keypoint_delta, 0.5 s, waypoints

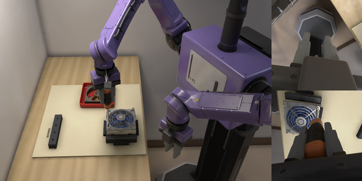R -92 718 815, 1 100 1, -93 1 -36, 30. L 137 765 616, 0 100 0, -68 0 73, 26. Camera 948, 1 64 77, 100 -2 0

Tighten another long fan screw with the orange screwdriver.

R500499501446501520551500477 L500500501499499499500499501
